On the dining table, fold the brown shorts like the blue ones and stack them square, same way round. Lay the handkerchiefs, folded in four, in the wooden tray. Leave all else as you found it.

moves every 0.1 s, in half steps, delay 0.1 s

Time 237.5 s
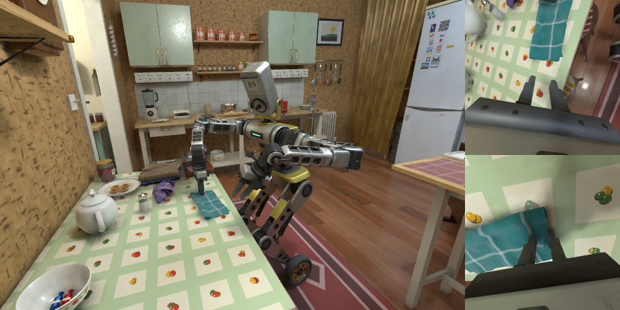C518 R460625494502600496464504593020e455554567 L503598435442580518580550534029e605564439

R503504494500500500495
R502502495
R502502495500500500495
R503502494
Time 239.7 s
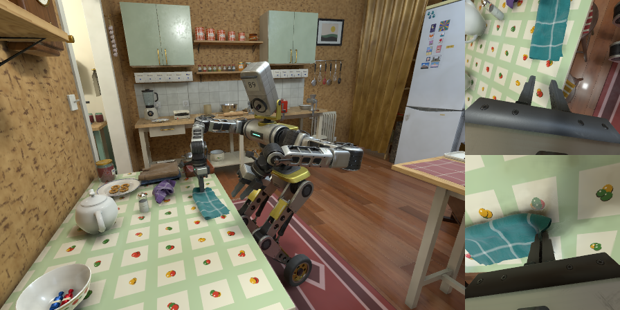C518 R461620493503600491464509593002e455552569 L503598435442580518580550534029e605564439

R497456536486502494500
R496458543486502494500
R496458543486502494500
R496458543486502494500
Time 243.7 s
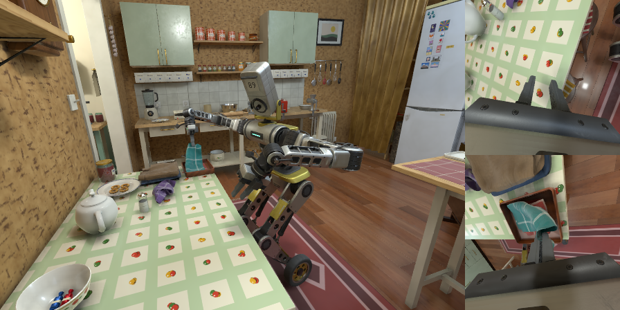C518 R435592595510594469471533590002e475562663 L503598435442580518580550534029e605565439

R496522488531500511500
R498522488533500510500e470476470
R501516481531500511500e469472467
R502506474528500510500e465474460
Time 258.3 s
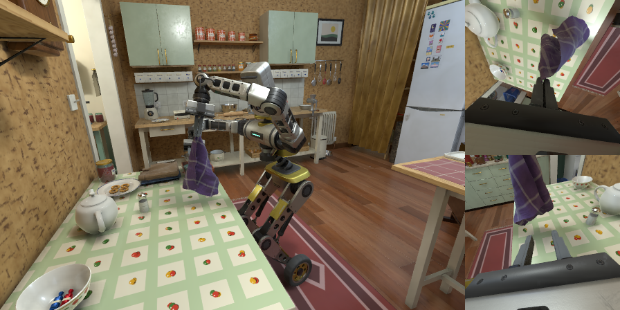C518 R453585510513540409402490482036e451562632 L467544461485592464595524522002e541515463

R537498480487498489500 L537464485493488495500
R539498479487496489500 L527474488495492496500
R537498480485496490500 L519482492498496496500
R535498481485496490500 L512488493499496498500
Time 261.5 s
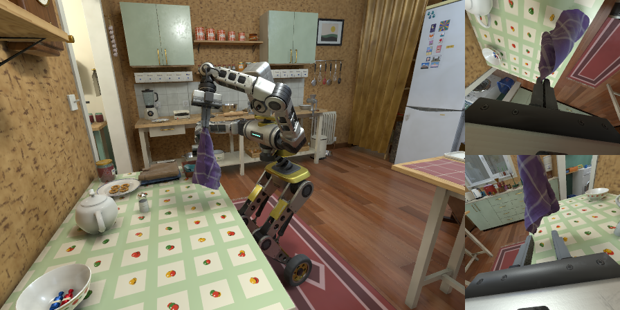C518 R466584502521521404402500479036e449568626 L475536458493591458593521529002e545511465

hold
hold
hold
hold
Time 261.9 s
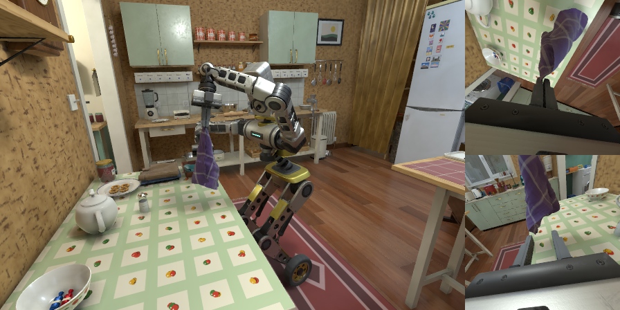C518 R466584502521521404402500479036e449568626 L475536458493591458593521529002e545511465

hold
hold
hold
hold
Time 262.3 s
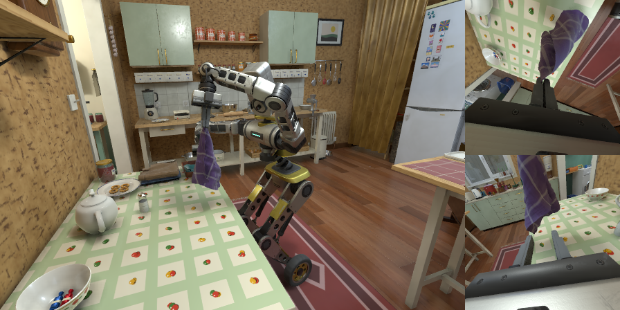C518 R466584502521521404402500479036e449568626 L475536458493591458593521529002e545511465

hold
hold
hold
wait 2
R502498495500498500500 L500498500500502500500
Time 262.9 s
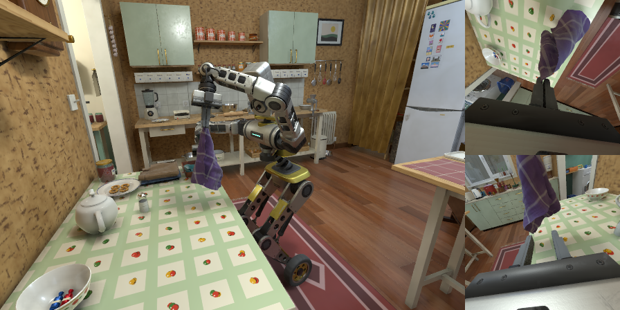C518 R466584502521521404402500479036e449568626 L475536458493591458593521529002e545511465

R504496486499496498500 L499498498500506500500
R505496484497494499500 L499500498500512500500
R505496484497494499500 L499502498500518500500
R504494486497494499500 L497500499500524500500
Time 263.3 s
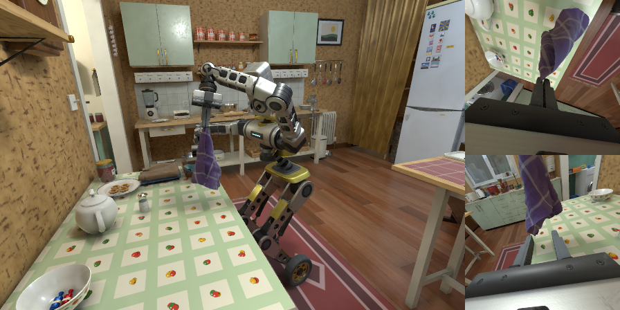C518 R467584499524520405403500476036e448571624 L475536457490591459595521523002e546511464

R506494486497492499500 L498500496502528499500
R503494485499492498500 L496500497500532500500e519504485
R503496485499494498500 L495500496500536500500
R506494486497494499500 L496498497500536500500
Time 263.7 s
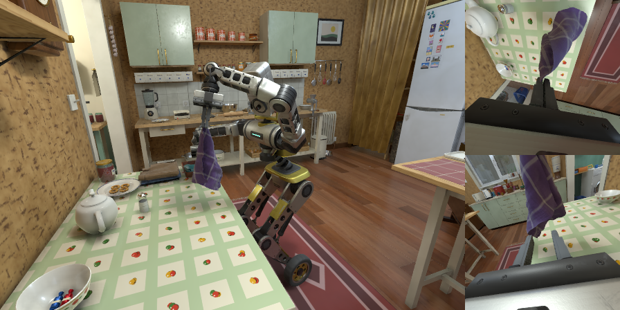C518 R468582496529518406405501470036e448576620 L474536457481591462598521502002e549512461

R506496486497494499500 L498500496500536500500
R503496485497494499500 L496500497500536500500
R503496485498494501500 L498500496500536500500
R505496484498494501500 L495500496500536500500e517510484
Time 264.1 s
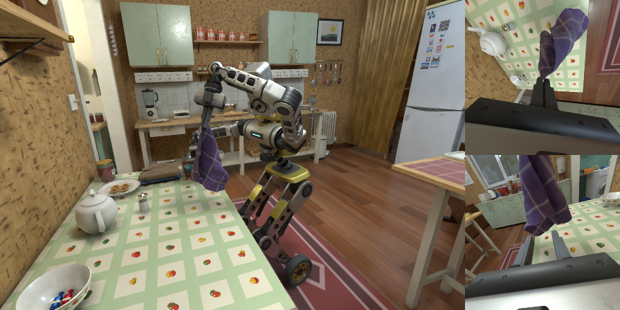C518 R469582493534517407406501466036e447580616 L474535456472591468595521476002e552515456

R506494486499494498500 L495500496500536500500
R504496486499494498500 L496500497500536500500
R504496486497494499500 L498502496500536500500
R505494484497494499500 L498500496500536500500
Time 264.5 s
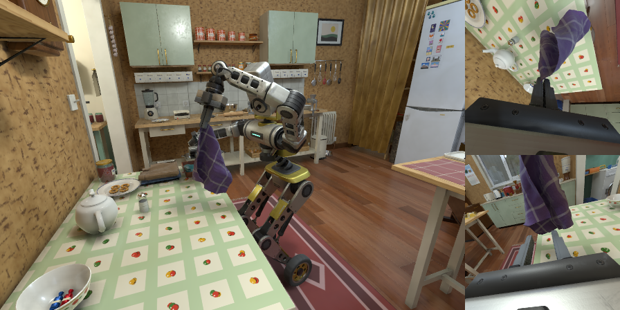C518 R470581490538515409408501462036e447582612 L473536455465591477585521452002e555517453

R506494486497494499500 L496500497500536500500
R503494485497494499500 L496500497500534500500
R504496486499494498497 L496500497500534500500e504510491
R503496485499494498500 L497500495500536500500
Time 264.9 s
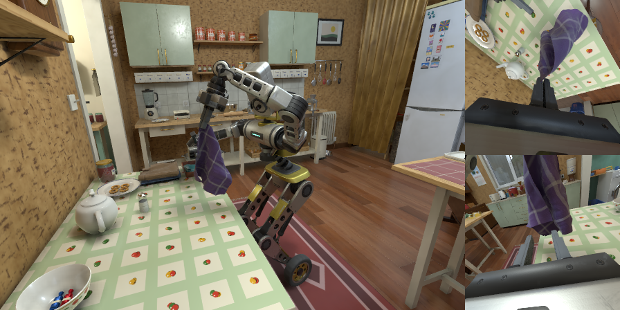C518 R471579487542514410409500458036e448585608 L472536455460591487570521431002e556521450

R506496486498494501500 L497500495500536500500
R505496484498494501500 L496500497500534500500
R506494486497494499500 L496500497500532500500
R504494486499494498500 L497500499500526500500
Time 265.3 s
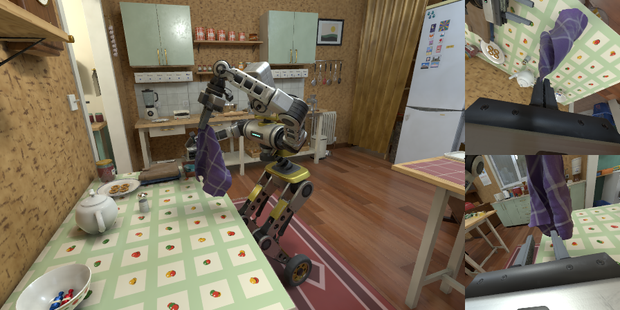C518 R472578483546513412412500453033e448586603 L472536454458591497550521416002e556523448

R504496486499494498500 L499500498500520500500
R503496485497494499500 L499500498500514500500
R504496486497494499500 L499500498500510500500
R502496492
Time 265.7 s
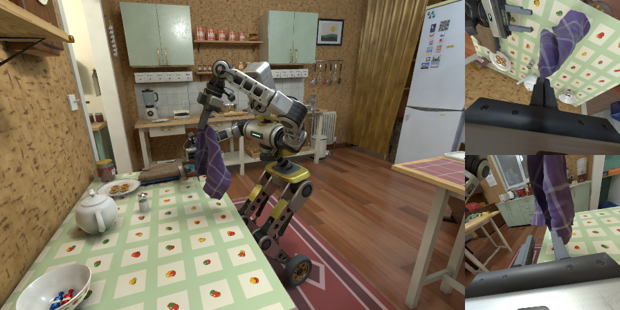C518 R473578480550511414414500449033e448588598 L471536454458591503538521410002e555525447

R501498497500498500500
R500500500
hold
hold
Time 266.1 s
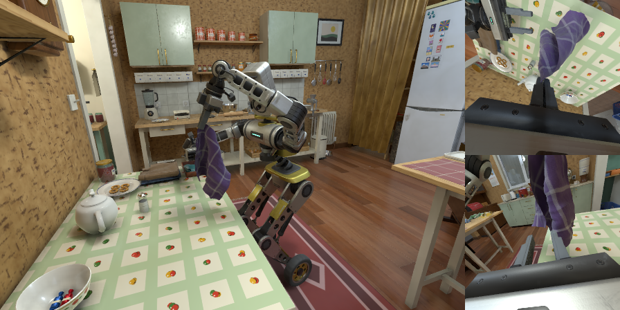C518 R473577480552511415415500448033e449588596 L471536454458591504537521409002e554525447

hold
hold
hold
hold
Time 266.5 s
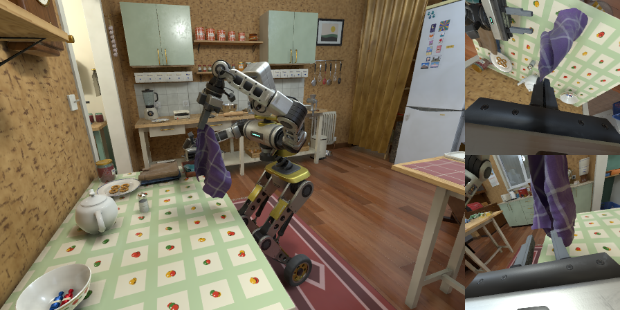C518 R473577480552511415415500448033e449588596 L471536454458591504537521409002e554525447

hold
hold
hold
hold
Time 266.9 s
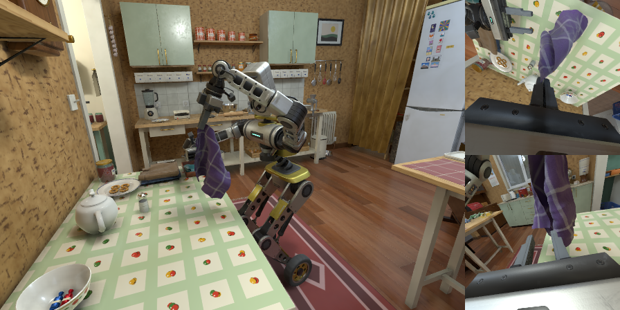C518 R473577480552511415415500448033e449588596 L471536454458591504537521409002e554525447

hold
hold
hold
hold
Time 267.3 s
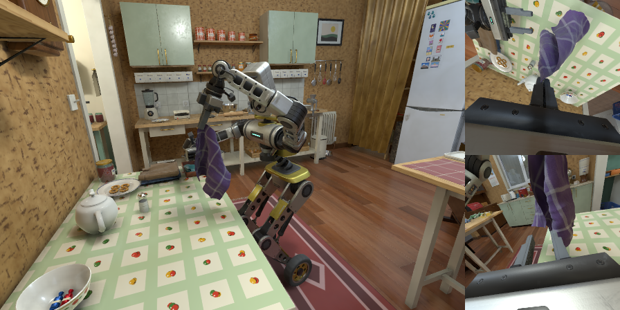C518 R473577480552511415415500448033e449588596 L471536454458591504537521409002e554525447

hold
hold
hold
hold
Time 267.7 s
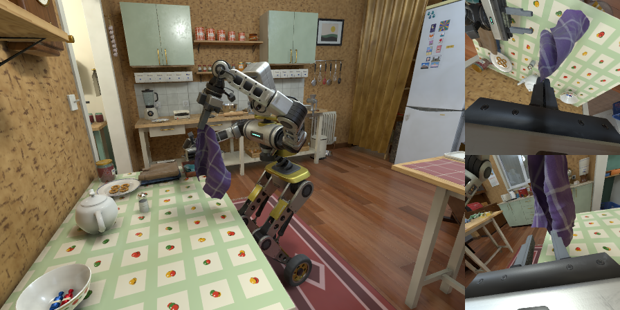C518 R473577480552511415415500448033e449588596 L471536454458591504537521409002e554525447

hold
hold
hold
hold
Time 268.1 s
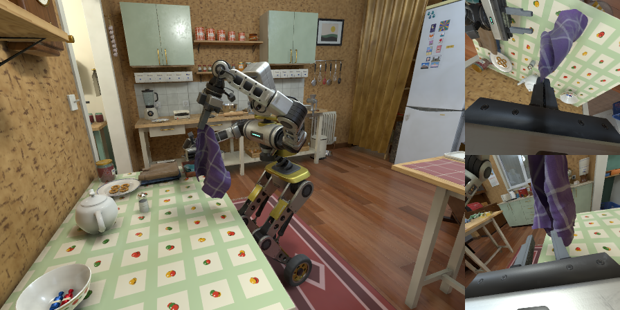C518 R473577480552511415415500448033e449588596 L471536454458591504537521409002e554525447

hold
R510502485
R522502470
R527502462
R527502465
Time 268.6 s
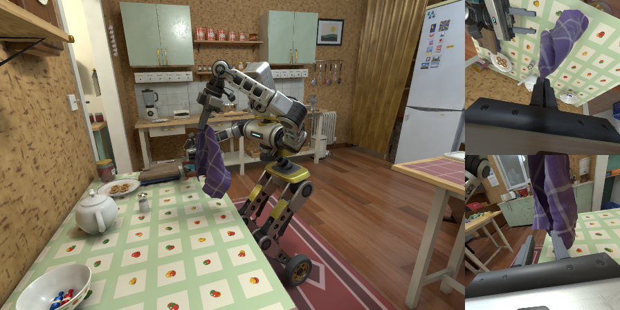C518 R475578477552511415415500448033e449588594 L471536454458591503537521409002e554525447

R522502470
R520504473
R518502474
R517502473
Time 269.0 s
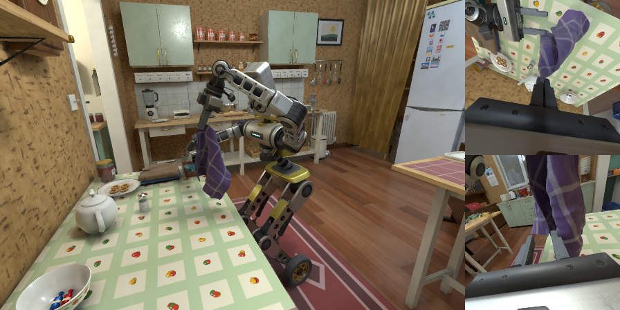C518 R480578470552511415415500448033e450587587 L471536454458591503537521409002e554525447

R515504474
R514504476
R510502485
hold
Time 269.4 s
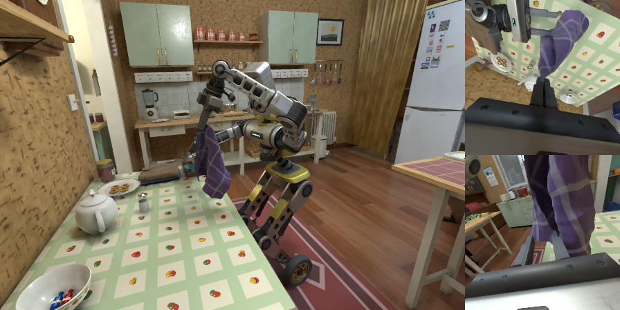C518 R483579464552511415415500448033e451587582 L471536454458591503537521409002e554525447

hold
R500500500500500500487
hold
hold
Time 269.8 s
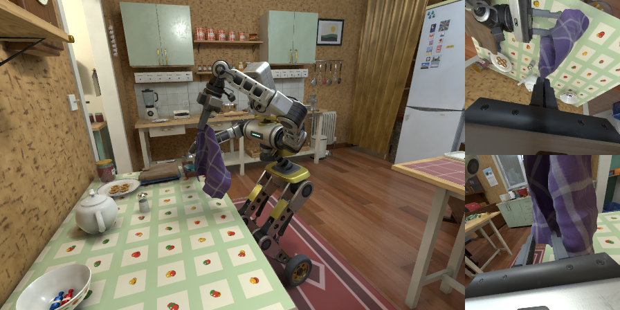C518 R484579463552511415414500448020e452587581 L471536454458591504537521409002e554525447

hold
hold
hold
R500500500500500500489
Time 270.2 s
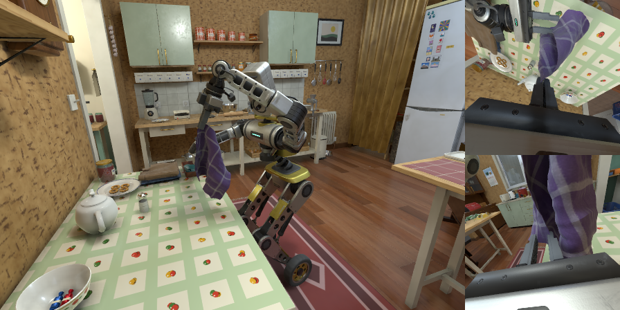C518 R484579463552511415415500448020e452587581 L471536454458591504537521409002e554525447

hold
hold
R498500501500500500497
hold
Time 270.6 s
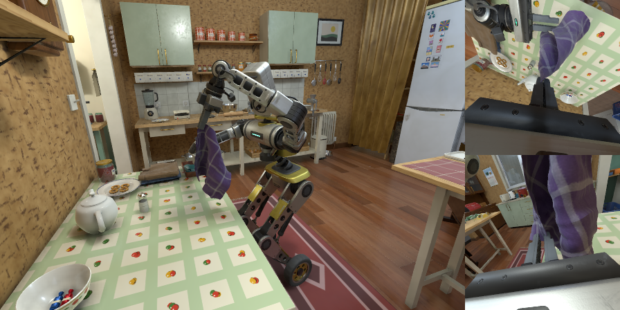C518 R484579463552511415415500448009e452587581 L471536454458591504537521409002e554525447

R500500500500500500507
hold
hold
R500500500500500500495
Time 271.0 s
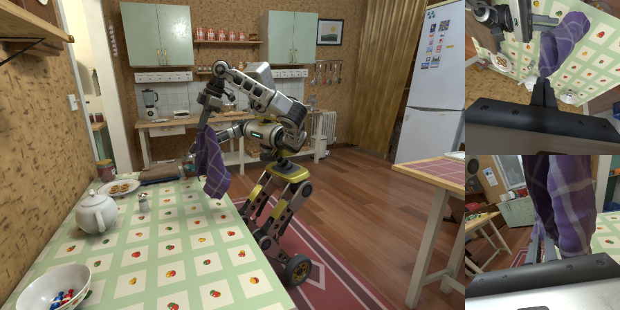C518 R484579463552511415415500448008e452587581 L471536454458591504537521409002e554525447

hold
hold
hold
hold
